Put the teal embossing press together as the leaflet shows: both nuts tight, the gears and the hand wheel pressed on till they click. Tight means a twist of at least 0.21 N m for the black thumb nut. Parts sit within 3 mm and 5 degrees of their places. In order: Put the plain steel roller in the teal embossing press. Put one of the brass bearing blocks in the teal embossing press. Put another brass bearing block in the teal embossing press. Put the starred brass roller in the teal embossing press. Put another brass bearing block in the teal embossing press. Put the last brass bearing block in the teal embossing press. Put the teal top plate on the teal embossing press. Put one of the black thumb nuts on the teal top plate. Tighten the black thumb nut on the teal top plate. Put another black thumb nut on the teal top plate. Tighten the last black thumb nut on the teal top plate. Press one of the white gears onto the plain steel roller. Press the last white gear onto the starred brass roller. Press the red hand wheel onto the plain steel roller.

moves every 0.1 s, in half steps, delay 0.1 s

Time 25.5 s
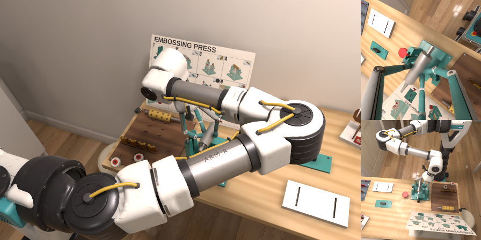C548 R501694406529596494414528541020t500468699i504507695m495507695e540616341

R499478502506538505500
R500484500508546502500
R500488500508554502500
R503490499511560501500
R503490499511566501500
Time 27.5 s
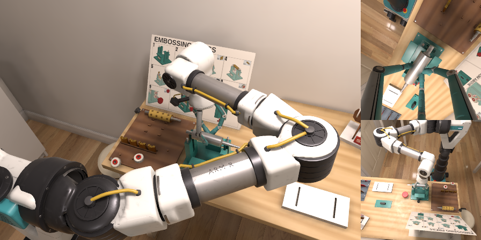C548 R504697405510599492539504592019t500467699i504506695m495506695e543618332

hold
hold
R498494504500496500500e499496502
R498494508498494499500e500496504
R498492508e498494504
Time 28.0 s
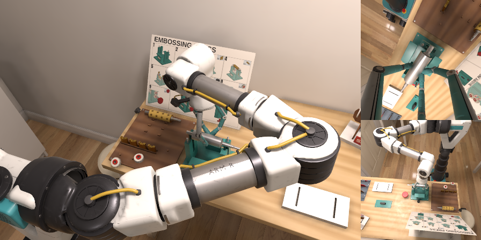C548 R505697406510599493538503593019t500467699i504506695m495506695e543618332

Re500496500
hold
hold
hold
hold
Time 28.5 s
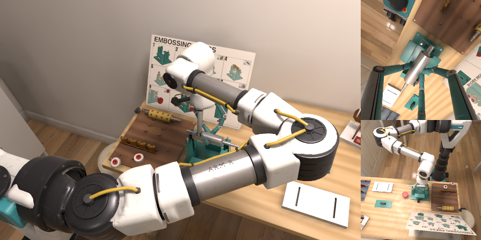C548 R505697407510599492537504593019t500466699i504506695m495506695e543617333

R496496498
R496500498500498500500
R496504498
R496506498
R496506498
R496506498
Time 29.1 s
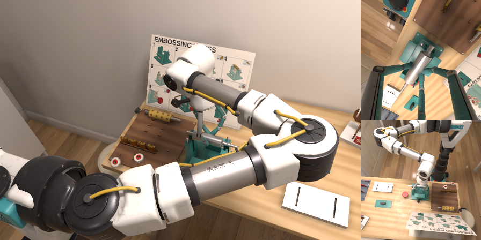C548 R505699407510599493536504593019t500466699i504506695m495506695e543618333

R496506498
R496506498
R496508498
R496508498
R496506498
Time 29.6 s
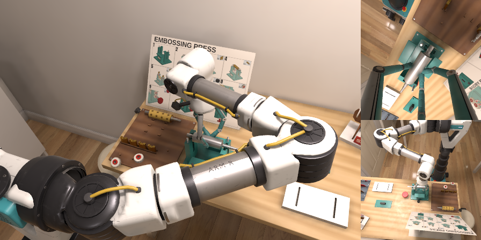C548 R504702406510599493536504593019t500466699i504506695m495506695e543619333

R496506498
R496506498
R496508498
R496506498
R496506498
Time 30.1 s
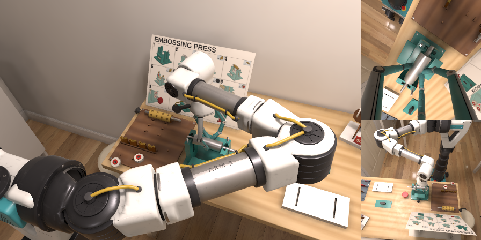C548 R504705407510599493536503593019t500466699i504506695m495506695e543621333

R496506498
R496506498
R496506500
R496506500
R496506500
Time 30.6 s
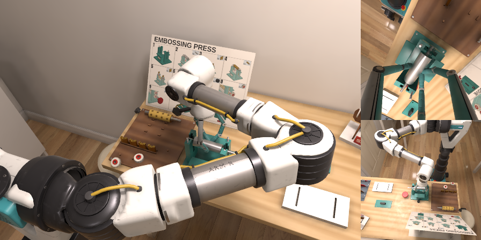C548 R504708407510599493536503593019t500466699i504506695m495506695e543622334

R496508498
R498508499
R498506499
R498506499
R496506498
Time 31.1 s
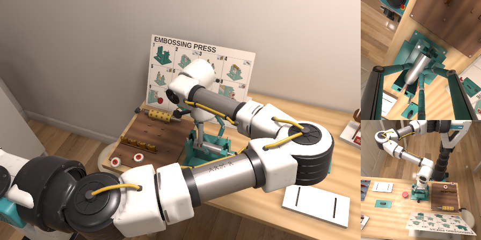C548 R505711407510599493536503593019t500466699i504506695m495506695e543623334

R496506498
R496506498
R496506498
R496508498
R496506498
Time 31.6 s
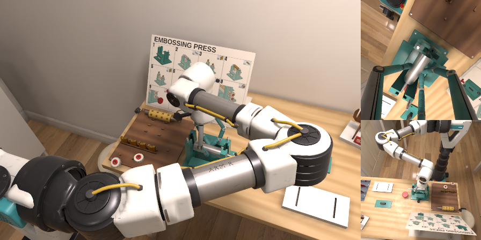C548 R505714407510599493536503593019t500466699i504506695m495506695e543625334

R496506500e501500498
R496506500e501500498
R496506500e501502498
R498506499e501504498
R498506499e501502498
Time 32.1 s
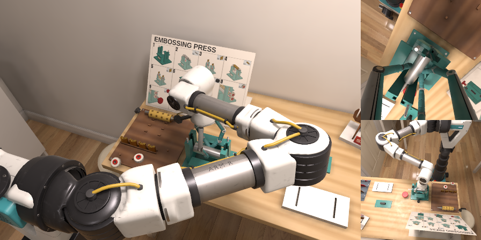C548 R504717407510599493536503593019t500466699i504506695m495506695e543625335

R496506498
R496506498
R496506498
R496508498
R496504498
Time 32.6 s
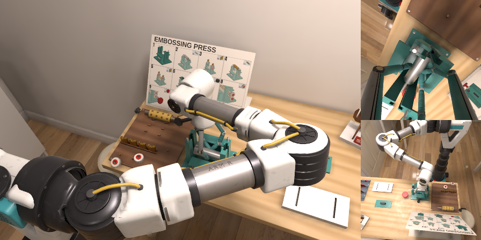C548 R504720407510599493536503593019t500466699i504506695m495506695e543626336

R496492498
Rt500559474i485468485
hold
hold
hold
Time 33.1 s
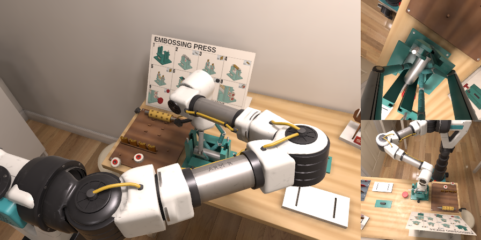C548 R504720407510599493536503593019t500466699i504505695m495505695e543626335

hold
Rt500554477i484471485m516472486
R498498499500500500500t500529492i491489495m509489495
R496496498t500499500i500499500m500499500
Rt500498500i501500500m499500500
R498496499t500498500i502499500m498499500
Rt500499500m498500500
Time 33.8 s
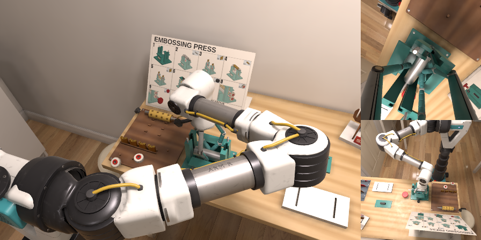C548 R504720407510599493536503593024t500463699i505507696m493507695e543626335

Ri502500500
hold
R497498496i502499499
R495496496m500499499
R494496493
R493494492t500501500m500498499
R494494490t500502500
Rt500503500
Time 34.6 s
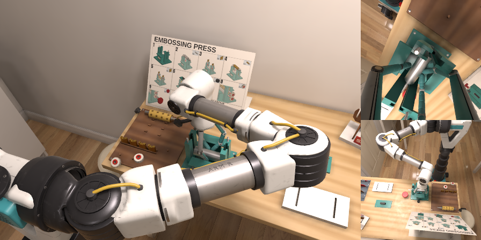C548 R504720406510599493536503593027t500463699i507509695m492509695e543626335

Rt500504500i501496500
Rt500505500m500496500
Rt500505500i500495500m500495500
Ri500494500
Rt500504499i500493500m501494499
Rt500505499
Ri500492499m501493499
Rt500506499
Ri500491499m501492499
Rt500507499m501492498
Rm501491498
Rt500508499i500490498
Rt500508498
Rt500509498i500489498m502490498
hold
Rt500510498i500488498m502490497
Rm502489497
Rt500511498i500488497
Ri500487497
R494482493t500512497m502488497
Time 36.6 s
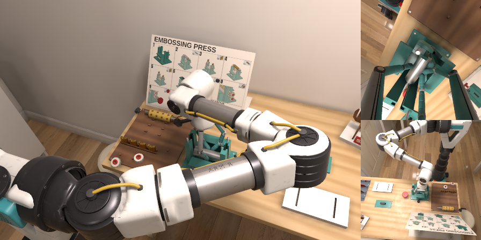C548 R504719406510599493536503593024t500468699i507509695m492509696e543626334

R494458493i500486497
R494428493t500512497
R494410493m502491497
R494396499t500496502i502500501m498507502
R493386501500500500500t500493503i510513505m488514505
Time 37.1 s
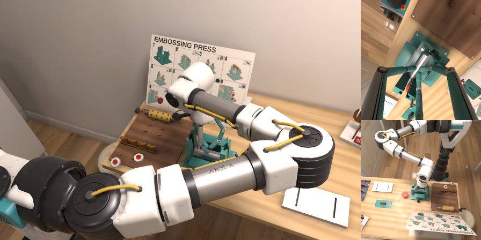C548 R504708405510599493536503593011t500480696i507496693m494497692e543621332

R473392505501500503500t500493503i515517506m484515506e495452502
R448408511503502504500t500498501i510511505m491507504
R415442520503502504500t500504500i503503502m498501502
R389478529503502504500t500505500m502499501
R372510532502502505500t500505500
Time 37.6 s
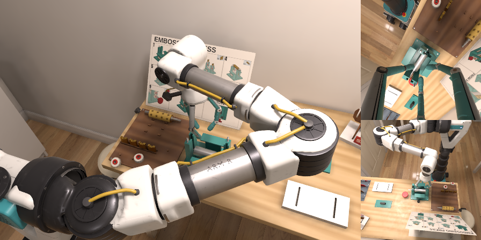C548 R494689408508600495537502593033t500475699i519511699m480511699e541613339

R365532533504502506500t500507498i490494497m510494497e466504590
R366548531504504506500t500501500i499500500m501499500e460514594
R370560531506504507500i502501501m498501501
R378570528506502507500
R392578526506502507500
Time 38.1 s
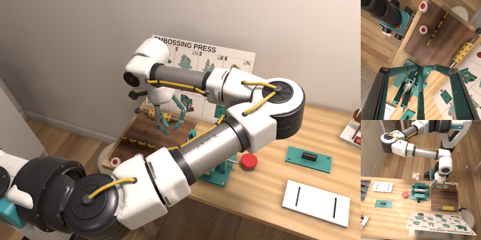C548 R466698416504600497539501592027t500479699i517510699m483510699e531616361

R414580519504502506500e467548555
R441580512504502506500e477546535
R466570506
R484556501
R494536499504500502500
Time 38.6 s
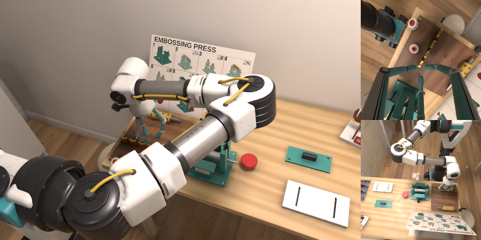C548 R451715420500600499540501592029t500479699i518510700m482510700e525626370

R496518498
hold
hold
R498500499
R498510499
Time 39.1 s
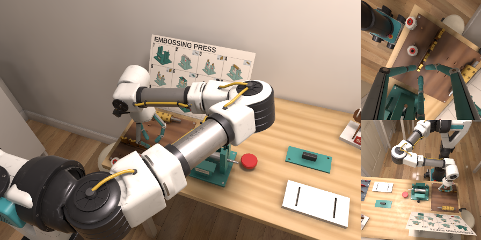C548 R451718420500600500540500592029t500479699i518510700m482510700e526627370

R498520499
R498530499
R497532501
R497530501
R496526498
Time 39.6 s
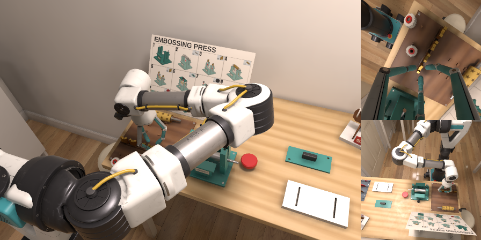C548 R451724420500600500540500592029t500479699i518510700m482510700e525631370

R496516498
hold
hold
hold
Rt500502500i497499500m503498500
Rt500508500i493496500m508496500
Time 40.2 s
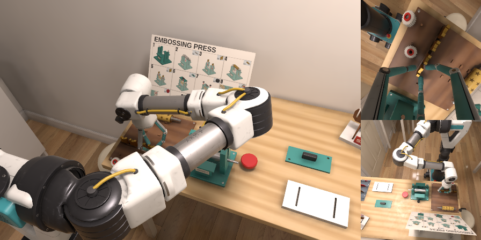C548 R451727420500600500540500592028t500479699i518510700m482510700e525633371

Rt500512500i490494500m510494500
R498498499t500511497i486492495m514492495
Rt500501500i499499500m502499500
Rt500506498i496496498m505496498
Rt500520493i483488493m518487492
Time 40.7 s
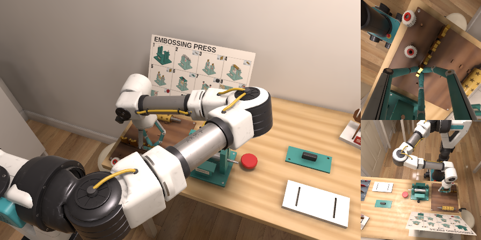C548 R451727420500600500540500592007t500487699i508506698m493506699e525633371

Rt500532486i464478480m535478479
Rt500534484i463477477m536476477
Rt500529486i470479481m531479480
Rt500526489i473481484m529481483
Rt500524490i475482485m527482484
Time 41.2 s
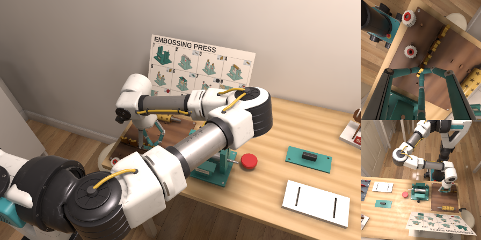C548 R451727420500600500540500592002t500490698i504505698m496505698e525633371

Rm526482485
Rt500523491i475483486
Ri476483486m525483486
R498486499
R498466499500498500500t500522491
R511438496500478500500i477484487m524483486
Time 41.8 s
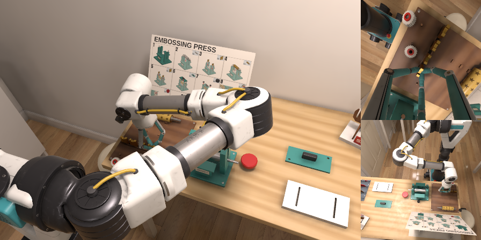C548 R451725420500600500539500592002t500490698i504505698m496505698e525632370

R529408490500440500500e528440465
R557392483500406500500e537426445
R580388476500384500500e548430421
R595392472498378499500e554442406
R603398469498374499500
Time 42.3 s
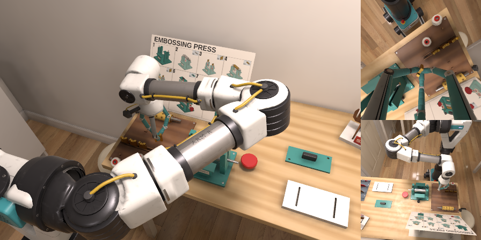C548 R464704416499600500476499597002t500490698i504505698m496505698e533618358

R602408471499380497500
R597424473499392497500
R584448476499408497500e530490419
R567474481498426499500e521498437
R546502487498446499500e513504458
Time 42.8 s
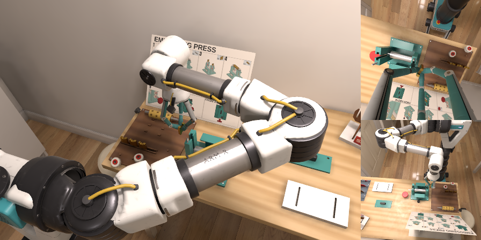C548 R484690411500600500416499554002t500490698i504505698m496505698e541614339

R524524491498466499500
R508526497
R498518499501494498500
R496506500501498498500
R496500498
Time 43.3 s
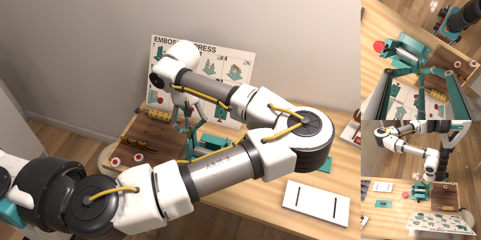C548 R488694410500600500408500540002t500490698i504505698m496505698e542616337

hold
hold
R498500499
R497502501
R497506501500498500500
R497508501
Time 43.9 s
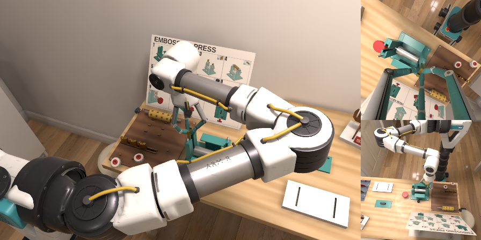C548 R488695410500600500408500540002t500490698i504505698m496505698e542616337

R496510498
R496510498
R496510498
R498510499
R498510499
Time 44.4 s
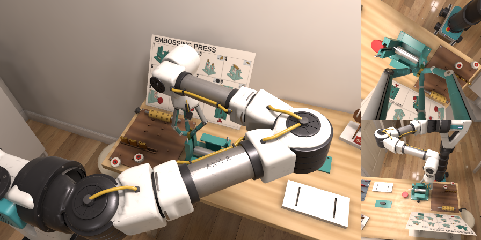C548 R488698410500600500408500539002t500490698i504505698m496505698e542617337

R498510499
R496510498
R496510498
R496508498
hold
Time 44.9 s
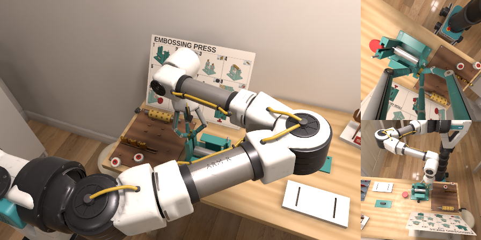C548 R488700410500600500408500539002t500490698i504505698m496505698e542619337

hold
hold
R498498499t500517494i482488491m518487491
Rt500506498i494496497m506496497
Rt500499500i501500500m499500500
Rt500499500i501500500m499501500
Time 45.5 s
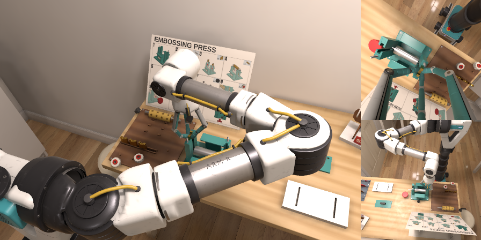C548 R488701410500600500408500539004t500489699i505506698m496506698e542619337

Rt500499500i501500500m498501500
Rt500498500i502501500m498501500
Rt500494499i507503500m492503500
Rt500492500i510503501m487504501
Rt500495501i512504502m485505502
R496500498t500499501i511503502m487504502
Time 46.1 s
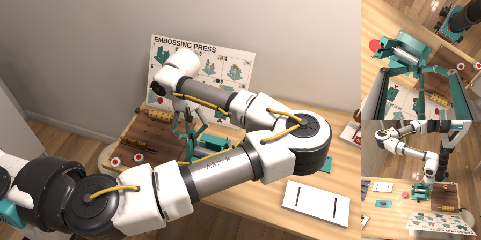C548 R488700410500600500408500539023t500480699i513509698m485509698e542619337

Ri509503502m491503502
Rm498500501
Ri507503502m504498500
Ri507503503m505498500
Rm504499500
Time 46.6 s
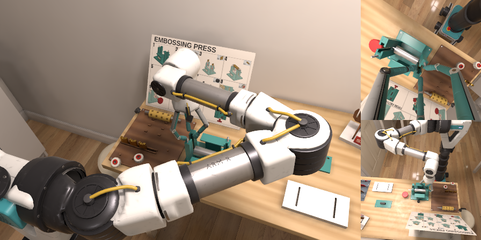C548 R488700410500600500408500539028t500480699i517510698m481510700e542619337

hold
Ri506503503
R495494496
R495476496
R492460498500494500500t500498500i507504502m499501500
R486446502500482500500i498499499
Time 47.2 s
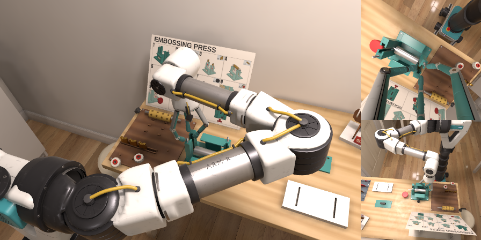C548 R488697410500600500408500538031t500480699i523513702m483510700e542618337

R463456509500462500500i496498498
R431478516500440500500i495498498e480482552
R400504524500418500500
R380526529500402500500
R372542532500392500500
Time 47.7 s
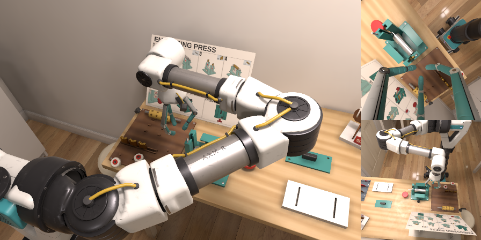C548 R473694414500600500400500493030t500479699i519511699m482511700e537615350

R367554532500388500500e444524609
R373560530502390501500e439526601
R381564528502394501500
R401568522502404501500
R424568515502416501500
